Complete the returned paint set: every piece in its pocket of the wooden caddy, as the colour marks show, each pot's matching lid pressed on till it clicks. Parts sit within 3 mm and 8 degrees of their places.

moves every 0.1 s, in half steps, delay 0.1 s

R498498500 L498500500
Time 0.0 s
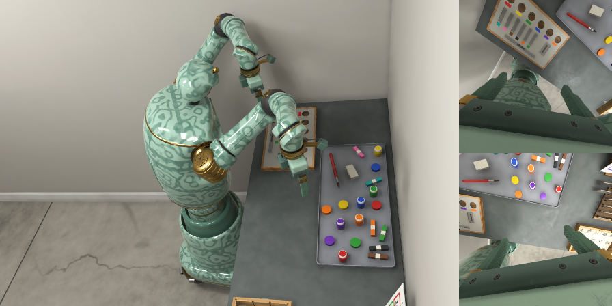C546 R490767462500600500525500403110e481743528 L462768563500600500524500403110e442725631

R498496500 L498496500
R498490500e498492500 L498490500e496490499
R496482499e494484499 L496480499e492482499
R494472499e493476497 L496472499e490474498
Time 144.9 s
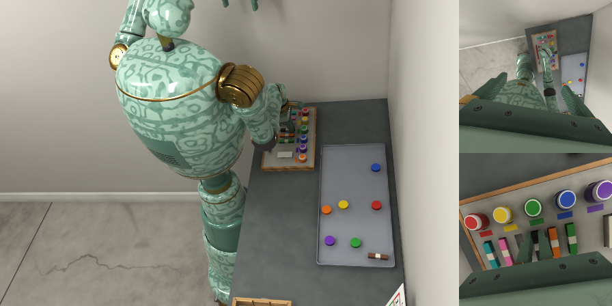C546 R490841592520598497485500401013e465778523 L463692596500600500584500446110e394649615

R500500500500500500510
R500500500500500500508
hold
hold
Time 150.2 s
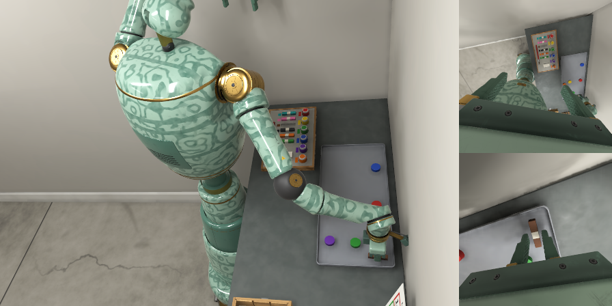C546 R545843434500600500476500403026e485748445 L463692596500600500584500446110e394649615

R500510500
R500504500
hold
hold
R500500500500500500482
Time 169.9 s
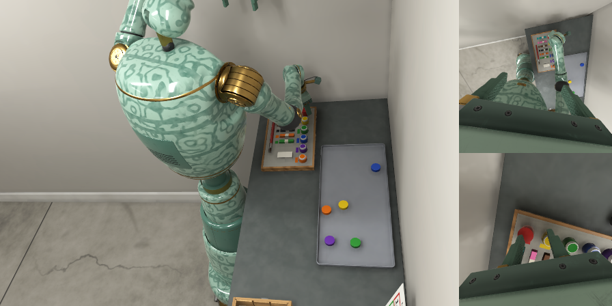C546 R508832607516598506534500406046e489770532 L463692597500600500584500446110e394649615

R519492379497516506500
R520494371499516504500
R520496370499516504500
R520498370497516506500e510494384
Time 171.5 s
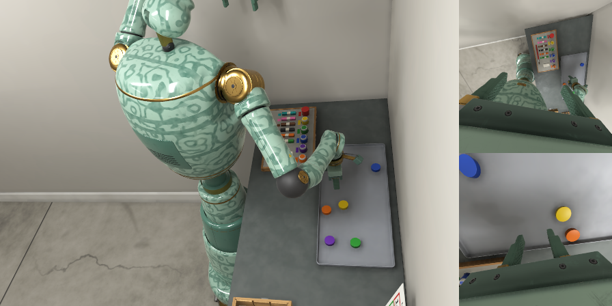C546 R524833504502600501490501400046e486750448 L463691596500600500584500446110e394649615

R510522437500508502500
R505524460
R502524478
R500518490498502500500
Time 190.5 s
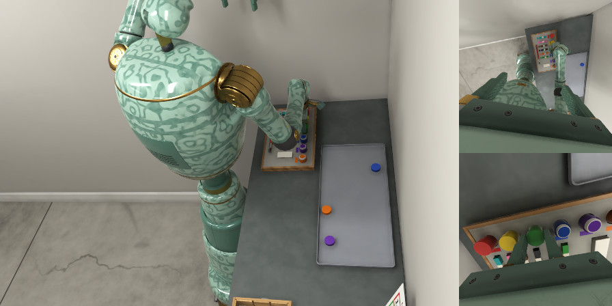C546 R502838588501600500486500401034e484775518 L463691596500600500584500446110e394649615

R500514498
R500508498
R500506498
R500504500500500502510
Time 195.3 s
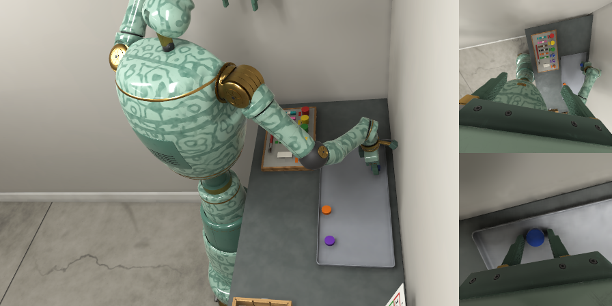C546 R564845527517599498484501401047e504764483 L463692596500600500584500446110e394649615

hold
hold
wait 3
R500496500
R500492500
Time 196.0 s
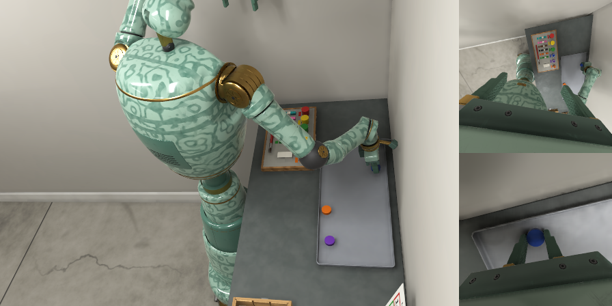C546 R564845527517599497484500401033e504764483 L463692596500600500584500446110e394649615

R498484500
R496476501
R486458510
R472444521
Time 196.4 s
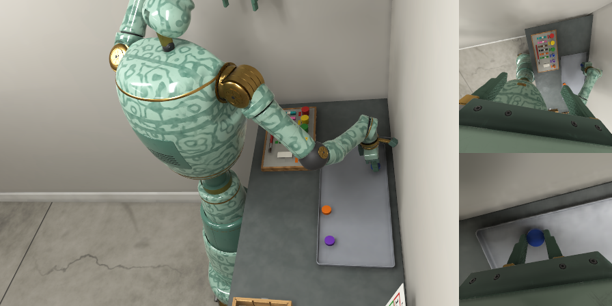C546 R564842527517598497484500401033e505763481 L463692596500600500584500446110e394649615

R453446534e493494480
R436456547
R422468561
R410476569500498500500
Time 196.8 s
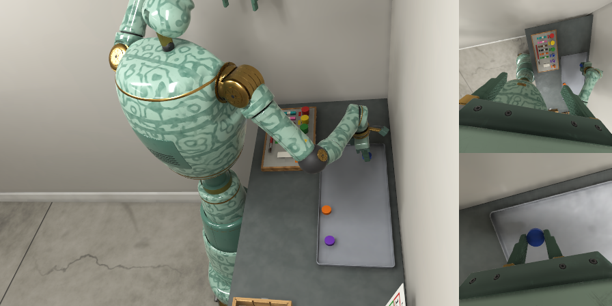C546 R555831534518598497484500401033e503762478 L463691596500600500584500446110e394649615

R408484570
R406492570
R408498570
R409500571
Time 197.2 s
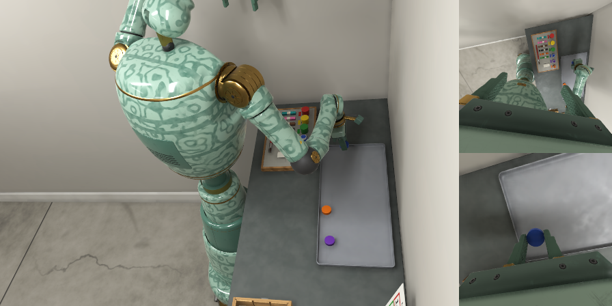C546 R538828546518598497484500401033e496769483 L463692596500600500584500446110e394649615

R408502570500498500500
R408504570
R415508563
R427508555
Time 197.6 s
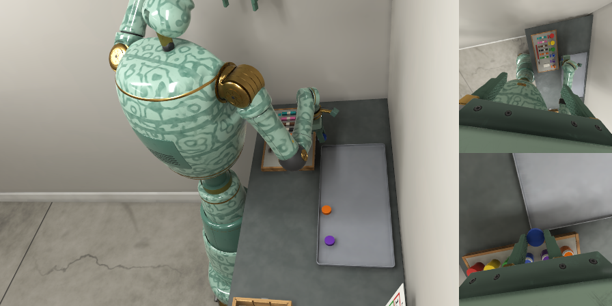C546 R519828561518598497485500401033e487775494 L463692596500600500584500446110e394649615

R441508546502498500500e475510536
R455508534e485506528
R470510521e489504516
R481508513e492502511
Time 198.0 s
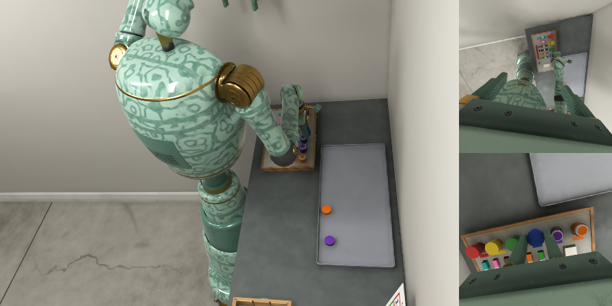C546 R505830572519598498486501401033e480778502 L463692597500600500584500446110e394649615

R493508505e499500506
R498508500e502500502
R500506500e502500500
Re502500500
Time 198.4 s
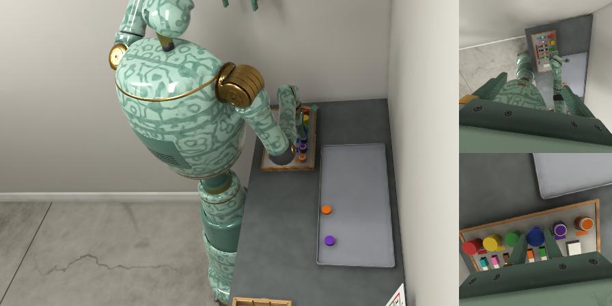C546 R501832575518598498486501401033e479778504 L463691597500600500584500446110e394649615

hold
hold
hold
R498508498
R496516499
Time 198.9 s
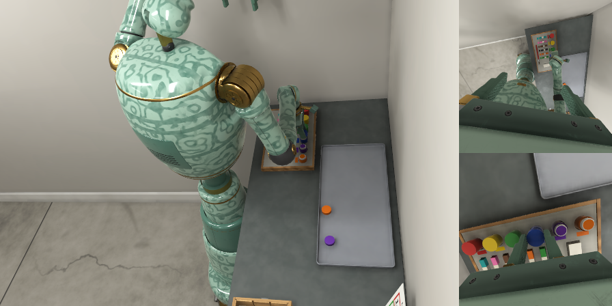C546 R501832575518598498486501401033e480778504 L463692597500600500584500446110e394649615

R498518500
R500514500
R500510500
R500508500
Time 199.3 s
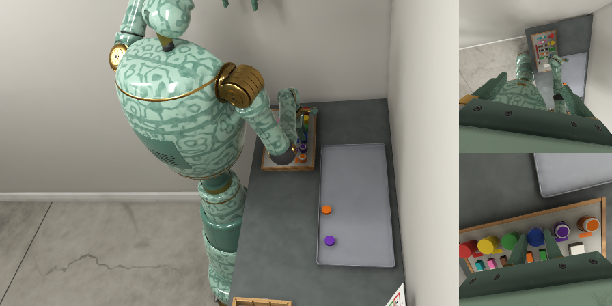C546 R501836575518598498486501401033e480778504 L463692597500600500584500446110e394649615

hold
hold
R498504498
R498510498
R498512498
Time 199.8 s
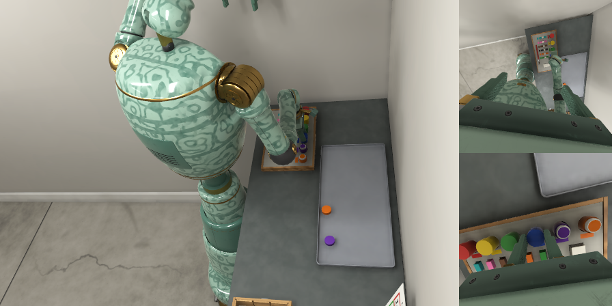C546 R501837575519598498486501401033e480778504 L463691596500600500584500446110e394649615

R498516498498500500500
R500516500
hold
R500518498
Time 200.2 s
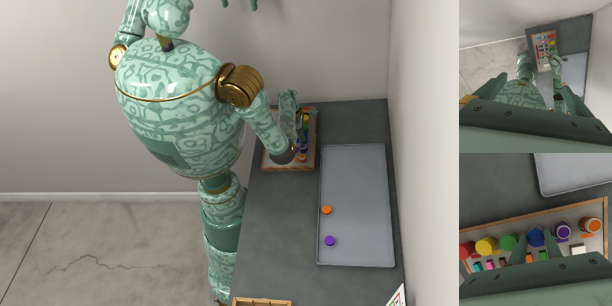C546 R501837575519598498486500401033e480778504 L463691596500600500584500446110e394649615

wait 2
R500512498
R500508498
R500504498
R498504498500500500510
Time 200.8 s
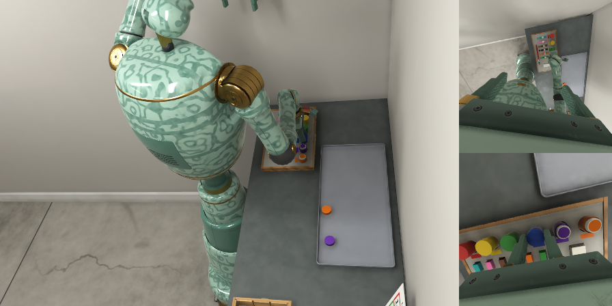C546 R501837575519598498486500401033e480778504 L463692596500600500584500446110e394649615

R498504498500500500508
hold
R500498500
hold
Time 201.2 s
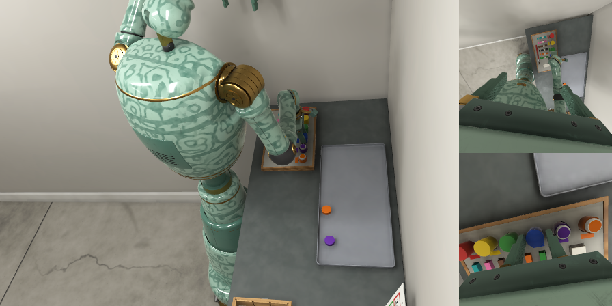C546 R501838575519598498486500401041e480778504 L463692597500600500584500446110e394649615

hold
R500500500
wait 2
R500496500
R500490500
R498484500
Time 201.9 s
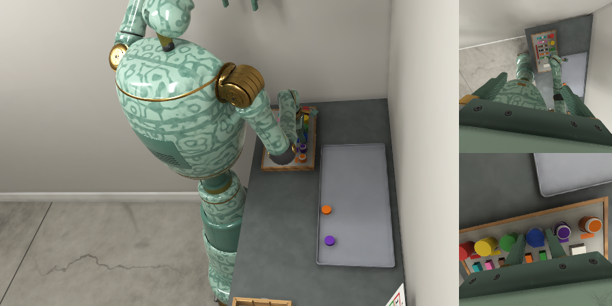C546 R501838575519598498486500401041e480778504 L463692596500600500584500446110e394649615

R499482496500502500500
R502482480500508500500e499500484
R503484462500514502505
R504486436500524502500
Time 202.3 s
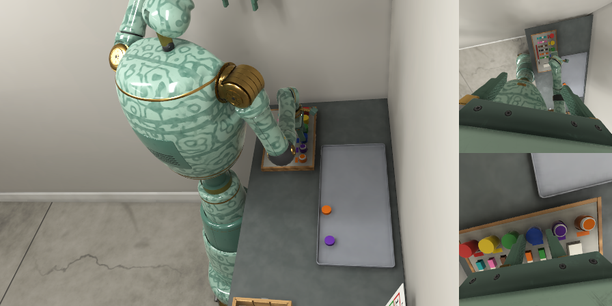C546 R501834573519598497484501401041e479778503 L463692597500600500584500446110e394649615

R506490416501532504500
R505492395501538504500
R508494383501544504500e471484407
R507494377501546504500e471476403
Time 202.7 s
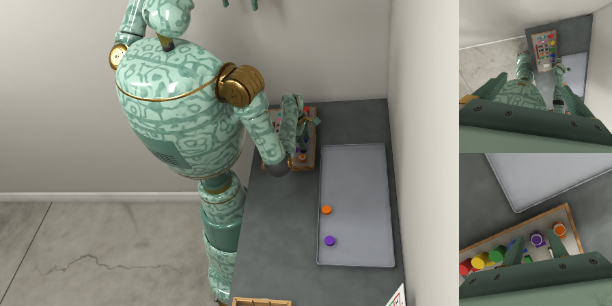C546 R502832556515599495463501407046e474778489 L463692597500600500584500446110e394649615

R507496377501546504500e469470405
R507496377501546504500e466464410
R507496377501546504500e463456414
R509498378501546504500e462450418
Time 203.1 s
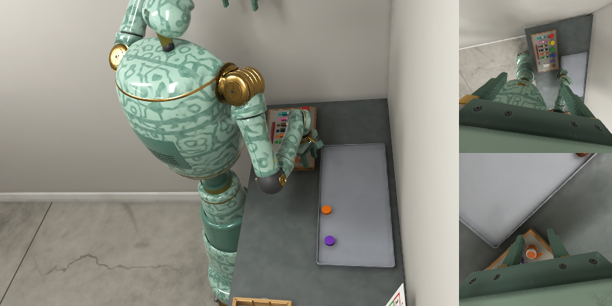C546 R503831531509599493434501424046e468771468 L463692596500600500584500446110e394649615

R509500378504546503500e461446424
R506502379504546503500
R506502379504546503500
R508504381504546503500
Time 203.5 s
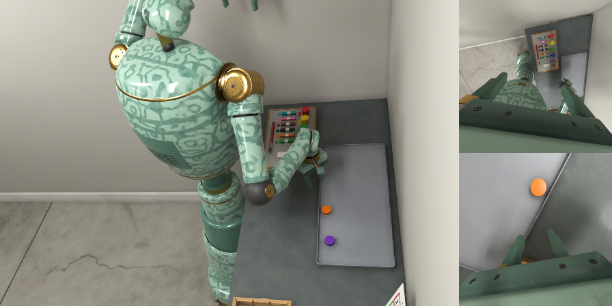C546 R505831505504600494413500451046e459760452 L463692596500600500584500446110e394649615

R508506381504546501500e439468480
R508508379502546500500e433484500
R508512381502544500500e441496511
R506516391504540501500e462496507
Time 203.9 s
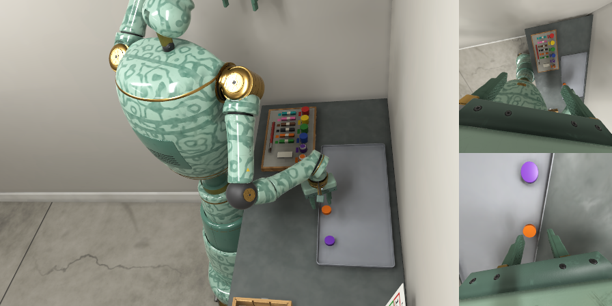C546 R507832480501600497402500482046e447752446 L463691596500600500584500446110e394649615

R506520403504536499500e482492499
R505522421502530498500
R503522442500522500500
R503524464500514500500
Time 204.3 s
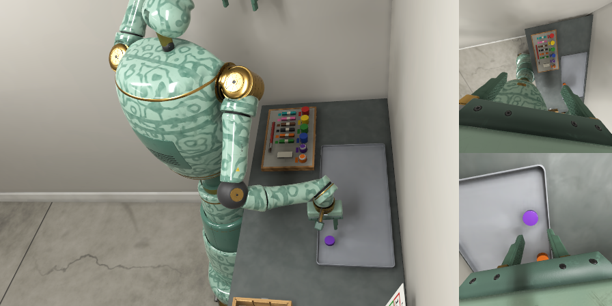C546 R508835461500600500400500507046e443751446 L463691596500600500584500446110e394649615

R502524480500508500500
R501518492
R500512498
hold
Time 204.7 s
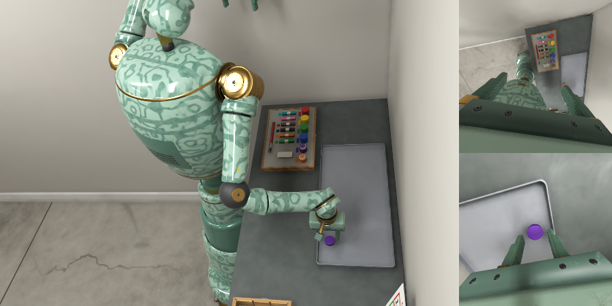C546 R509841454499600500401499516046e444753447 L463692596500600500584500446110e394649615

hold
hold
hold
hold
R500510500
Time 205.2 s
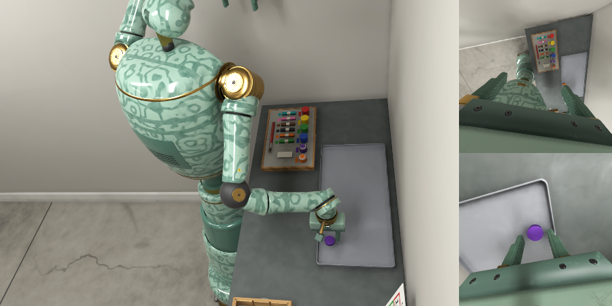C546 R509841454500600500401500516046e444753448 L463692596500600500584500446110e394649615

R500520500
R500522500
R500516500
R502510500
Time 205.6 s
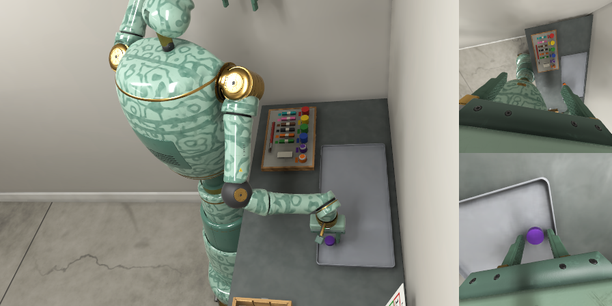C546 R509845454499600500401499516046e445754449 L463692596500600500584500446110e394649615

hold
hold
R498500500500500498476
hold
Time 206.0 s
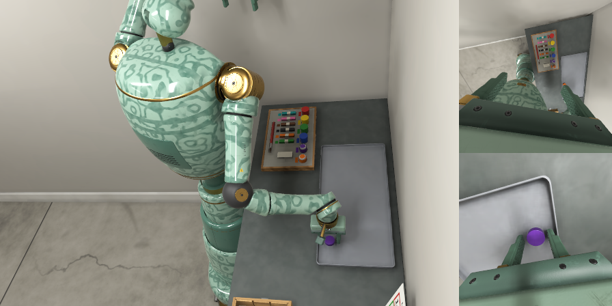C546 R509846454500600500401500516046e446755449 L463692596500600500584500446110e394649615

hold
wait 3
R500496500
R500490500
R500484500
